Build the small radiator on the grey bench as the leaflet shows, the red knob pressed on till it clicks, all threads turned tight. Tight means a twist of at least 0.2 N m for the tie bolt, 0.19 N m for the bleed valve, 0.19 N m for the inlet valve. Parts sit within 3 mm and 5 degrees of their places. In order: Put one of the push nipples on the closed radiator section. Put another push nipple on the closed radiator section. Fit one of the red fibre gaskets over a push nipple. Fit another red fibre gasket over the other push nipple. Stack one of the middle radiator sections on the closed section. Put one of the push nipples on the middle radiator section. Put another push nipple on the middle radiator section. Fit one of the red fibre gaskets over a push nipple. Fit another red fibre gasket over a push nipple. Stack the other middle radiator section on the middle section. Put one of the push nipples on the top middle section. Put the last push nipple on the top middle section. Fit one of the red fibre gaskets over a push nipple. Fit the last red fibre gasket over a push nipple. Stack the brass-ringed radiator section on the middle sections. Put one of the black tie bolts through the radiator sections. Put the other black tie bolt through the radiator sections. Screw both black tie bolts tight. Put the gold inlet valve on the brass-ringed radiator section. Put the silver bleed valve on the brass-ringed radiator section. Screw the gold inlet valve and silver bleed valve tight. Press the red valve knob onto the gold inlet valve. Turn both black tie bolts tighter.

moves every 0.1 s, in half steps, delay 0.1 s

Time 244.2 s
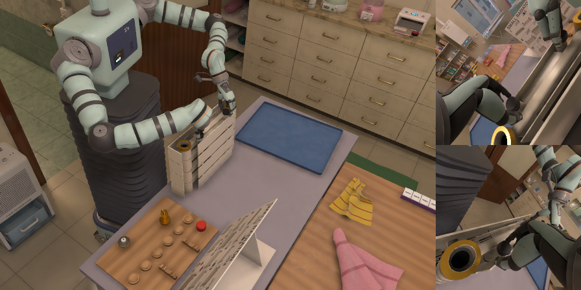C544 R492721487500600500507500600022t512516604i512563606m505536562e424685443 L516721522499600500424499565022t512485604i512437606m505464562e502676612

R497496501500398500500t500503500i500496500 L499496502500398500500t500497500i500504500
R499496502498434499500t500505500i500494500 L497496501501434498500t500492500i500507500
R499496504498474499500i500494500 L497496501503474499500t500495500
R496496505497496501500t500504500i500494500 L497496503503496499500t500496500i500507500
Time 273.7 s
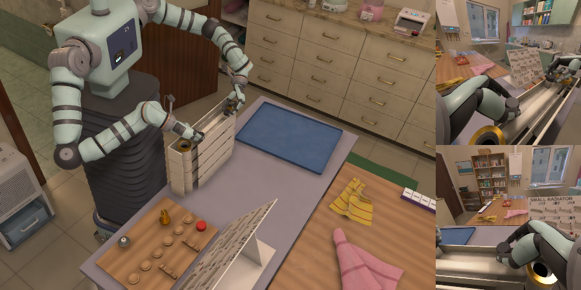C544 R492721486556567548565500424011t513523604i513555605m506538553e390709445 L517721522441567456440500580012t513477604i512444605m506462553e498686626

hold
hold
Rt502520493i504480493 Lt501479493i503520493
Rt500507498i501493498 Lt500493498i501507498
Rt500499500i499500500 Lt500501500i500499500
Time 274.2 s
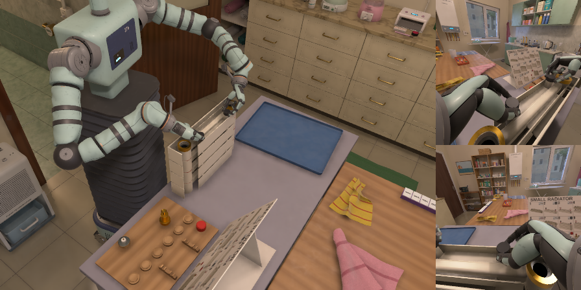C544 R492721486556567549565500424012t513523604i514556605m506538553e390709445 L517721522441567456440500580012t513477604i512444605m506462553e498686626

Rt500499500i499501500 Lt500501500i500499500
Rt500498500i499502500 Lt500502500i500499500
Rt500498500i500502500 Lt500502500i500498500
Rt501497500i500503500 Lt500504500i500497500
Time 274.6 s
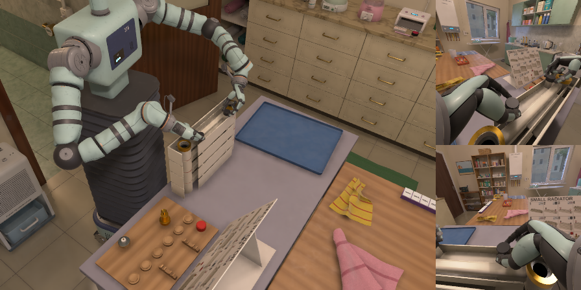C544 R492721486556567549565500424015t512520604i512558605m506538553e390709444 L517721522441567456440500580016t512480604i512442605m506462553e498686626

Lt501503500i500497500
Rt500498500m500499504 Lt500503500i500499500m500501503
Rm500500505 Lm500501506
Rm500500505 Li501500500m500501507
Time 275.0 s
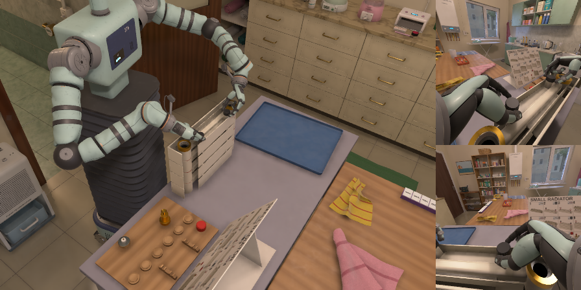C544 R492721486556567549565501424019t513517604i512561605m506537555e390709444 L517721522441567456440500580020t513483604i512439605m506463554e498686626

Ri500501500m500500505 Lm500501506
Rm499499504 Lm499500504
Rm499499504 Li500499500
hold
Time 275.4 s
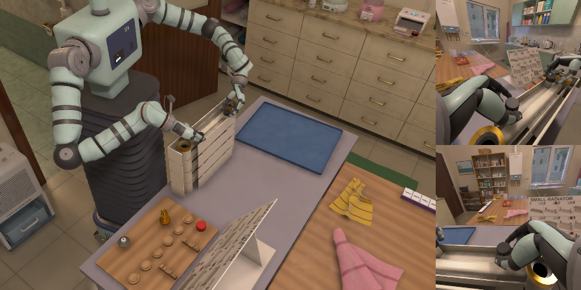C544 R492721486556567549565501424019t513517604i512562605m505536561e390709444 L517721522441567456440500580020t513484604i513439605m505464561e498686626

Rm500500501 Lm500500501
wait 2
R500498500498484499500 L499498504500484500500
R502498501498468499500 L500498506500466500500
R501496498500462500500 L498496506500462500500
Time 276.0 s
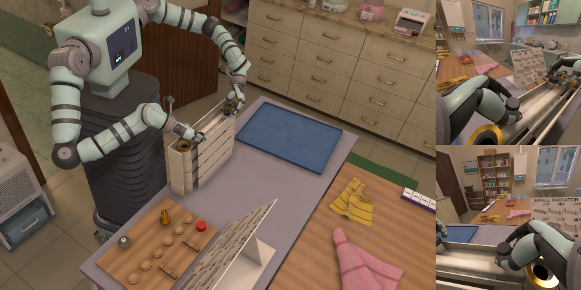C544 R492721486552568553572500430019t513517604i513562605m505536562e389707443 L517721522445567451433499574020t513484604i513438605m505464562e498685627

R499496497502460501500 L494496504500462500500e504470523
R501496498502462501500 L490498505500464500500t500499500
R503496499500462500500 L490498503498464499500
R502496501500460500500 L495496502498460499500
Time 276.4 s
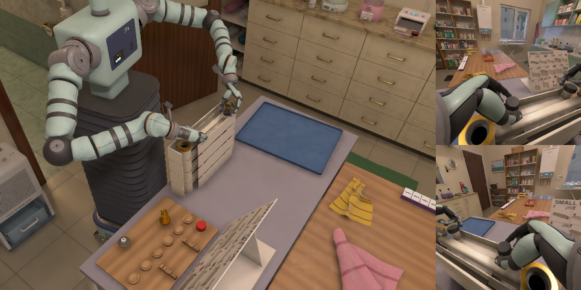C544 R492721486534567566589500454019t513517604i513562605m505536562e389695435 L517721522461567437415500553020t513483604i513438605m505464562e498681633

R503496499500464500500 L499496504498462499500
R501494498500480500500e519452488 L501496504498476499500
hold
R497498501500498500500
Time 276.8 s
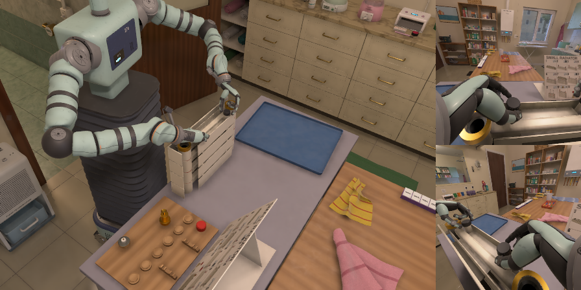C544 R492721486520567571596500473019t513517604i513562605m505536562e394681431 L517721522476567430406500533020t513483604i513438605m505464562e493692634

Rt500502500i500497500 Lt500498500i500502500
Rt500504500i500495500 Lt500495500i500504500
hold
Rt500504500i500495500 Lt500496500i500504500
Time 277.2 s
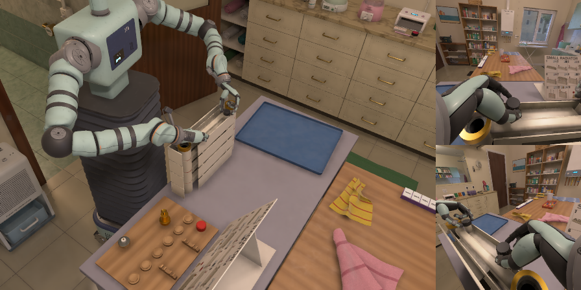C544 R492721486519567572596500474016t513519604i513559605m505536562e394681431 L517721522476567430406500533016t513480604i513440605m505464562e493693634

Rt500503500i500495500 Lt500501500i500504500
Li500502500
Rt501513497i502486496m500500498 Lt501490498i501509498m500500499
Rt502524492i504477491m500500497 Lt502478493i502518494m500500497
R497498503500502500500t503527490i505475489 L497496501500502500500t503471489i504525490
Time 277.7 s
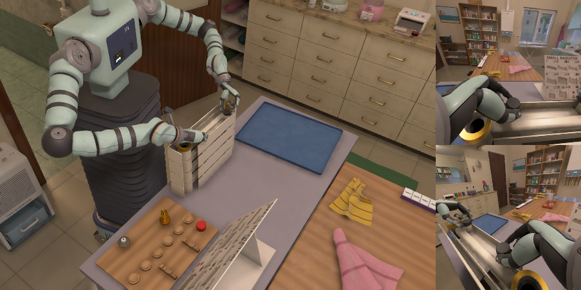C544 R492721486519567572596500474012t513521604i513555605m505536561e394681431 L517721522476567430406500533013t513479604i513444605m505464562e493693634

R496498505500516500500t503528489i504474488m500500497 L498498499500516500500m500500497
R494498504500530500500m500500497 L500498500500532500500t503473489i505526489m500500497
R494498504500538500500i505474489 L501498503502538501500t502474490
R496496505498540499500m500500497 L499502502502540501500m500500497e530418481
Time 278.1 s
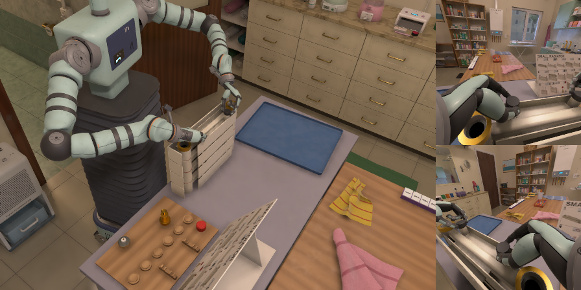C544 R492721486530567568591501459011t513522604i514555605m505536557e392685432 L517721522465567435412500548010t514475604i512443605m505464558e496686634

R496496505498540499500 L501502503502538501500
R496496505501540498500 L504502501502536501500
R496498505501540498500m500500498 L502500501500538500500i505528488m500500498
R498498506498536499500 L500500500500538500500
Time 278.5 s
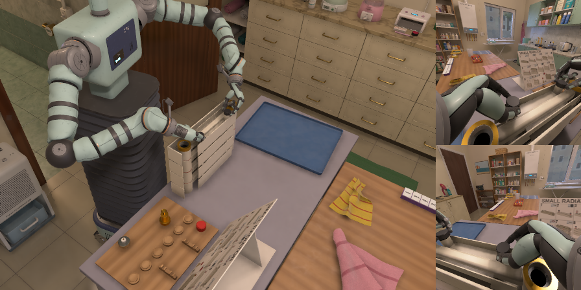C544 R491721486549567556575500434011t513522604i513555605m505536555e389699438 L517721522448567448429500571010t514476604i512443605m505464555e500677630

R498496506498522499500 L499500502500524500500
R499496504500508500500m500501499 Lt501475490m500499499
hold
hold
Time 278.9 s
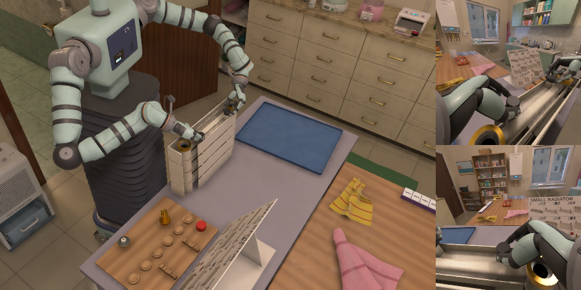C544 R492721486556567548565500424011t513522604i512555605m505537553e390707443 L518721522441567456440500580010t514475604i514443605m505463554e499683626

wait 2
Rt501514496i502486496 Lt500487496i501515496
Rt501500500i500499500 Lt499500500i500501500
Rt500499500i500501500 Lt500501500i500499500
Rt500499500i500501500 L497500503t500502500i501499500
Rt500499500i500502500 Lt500502500i500499500
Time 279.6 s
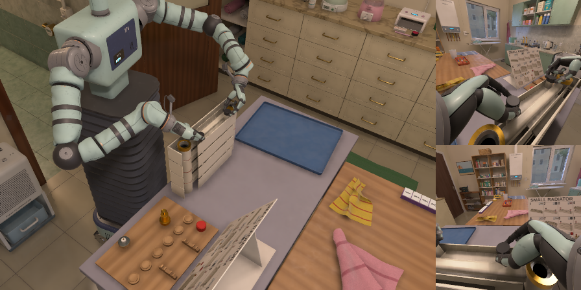C544 R492721486556567549565500424014t513520604i512557606m505537553e390707443 L518721522441567456440500580013t514477604i514440606m505463553e499683626

Rt500498500i500502500 Lt500503500i500499500
Rt500496500i500505500m500499503 Lt500503500i500498500
Rt500497500i500503500m500500505
Rm500500505
Rm500500505 Lt500503500m500501503
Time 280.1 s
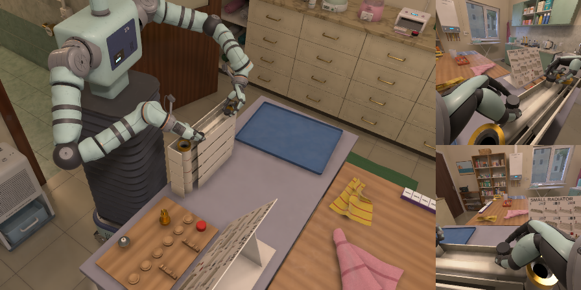C544 R492721486556567549565500424019t513517604i512561606m505537555e391707443 L517721522441567456440500580017t514480604i514438606m505463553e499683626

Rm500500505 Lt499503500i499501499m500501506
Rm500500502 Li499501500m500501506
Rm500500502 Lm500500505
Lm500500503
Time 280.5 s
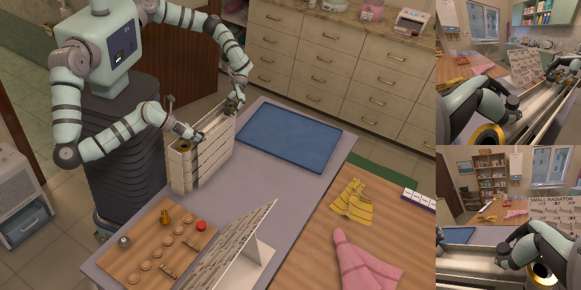C544 R492721486556567549565500424020t512517604i512562606m505537561e391707443 L517721522441567456440500580019t514483604i513438605m505464558e499683626

Lm500500503
Rm500500501
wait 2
R500498500500484500500 L497498501500484500500
R502498501500468500500 L497498501500468500500
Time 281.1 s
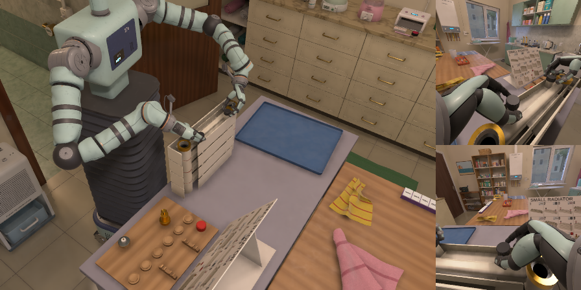C544 R492721486556567549565500424020t512517604i512562606m505536562e390707443 L517721522441567456440500580020t513483604i513438606m505464562e499683626

R501496498500466500500 L497496503500464500500
R501496498500468500500 L497496503500468500500
R500496500500466500500 L492498504500470500500e502474511
R501498498500464500500 L490498503500466500500
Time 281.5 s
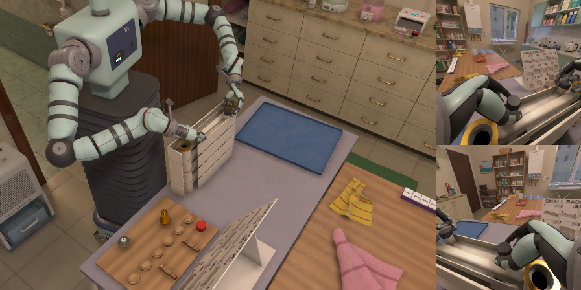C544 R492721486542567561582500442020t512517604i512562606m505536562e390697436 L518721522454567443422500563020t513483604i513438606m505464562e501672630

R502498501500462500500 L495496502498462499500
R502496501500462500500 L499496504498460499500
R503494499500472500500 L498496506498468499500
R501494498500486500500 L499496504498484499500
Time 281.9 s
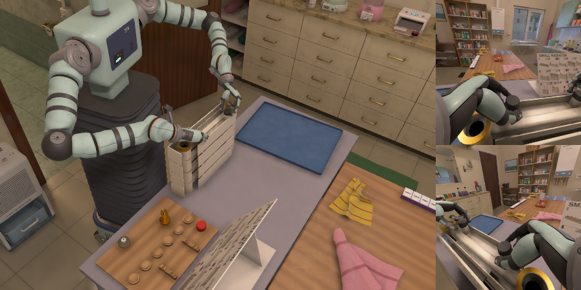C544 R492721486523567570595500468020t513517604i512562606m505536562e393683431 L517721522471567432408500539020t513483604i513438606m505464562e496685634

R497496501500496500500
hold
Rt500505500i500494500 Lt500496501i500506500
hold
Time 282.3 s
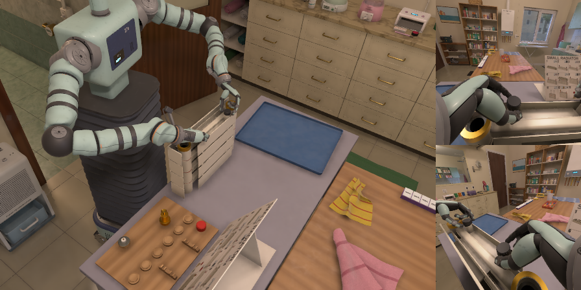C544 R492721486520567572596500473020t513517604i512562606m505536562e395679430 L517721522476567430405500533020t513483604i513438606m505464562e495689634

Ri500493500 Lt500496500i500506499
Rt500504500i500495500 Lt500494500i500502500
Rt501509498i502489497m500500499 Lt500495499i501507499
Rt502520494i504480492m500500497 Lt501484496i502517495m500500498
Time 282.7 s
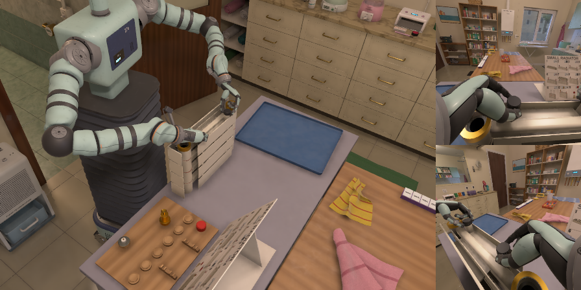C544 R492721486520567572596500473014t513520605i512557606m505536562e395680430 L518721522476567430405500533014t513479605i513442606m505464562e495689634

Rt503528489i505472487 Lt502475491i504527490m500500497
Ri504474488m500500497 Lt503473489i505529487
R497498503500508500500t503528489i504473488m500500497 L497498501500510500500t503472489i505529487m500500497
R494498504500524500500 L498498499500526500500m500500497
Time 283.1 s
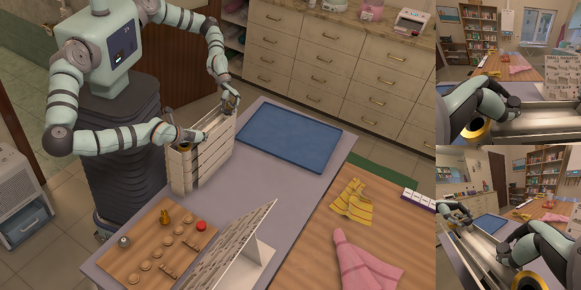C544 R492721486519567572596500473011t513522604i514555605m505536559e395680430 L517721522476567430406500533011t513477604i512444605m505464560e495689634

R494498504500534500500m500500497 L498498499500536500500
R494498504500538500500 L495498496502540501500m500500497
R495498502498536499500 L499498497502534501500e527400465
R495498502499530497500m500500498 L503498499500526500500
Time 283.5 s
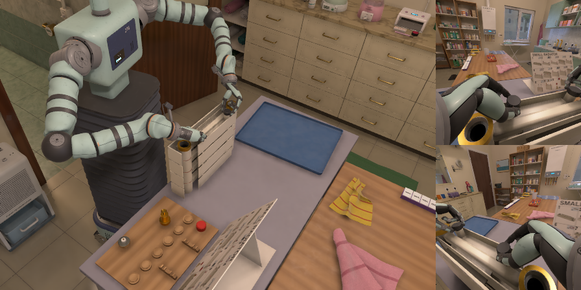C544 R492721486535567565588501453011t512522604i513555605m506537556e391690433 L517721522459567438416500555010t513476604i513443606m505464557e500674632

R495498502501526498500 L501496498501522498500t503474489m500500498
R496498505500526500500 L499496497500526500500
R498498506500532500500m500501499 L501498498500532500500
R496498505500532500500 L499498497498532499500
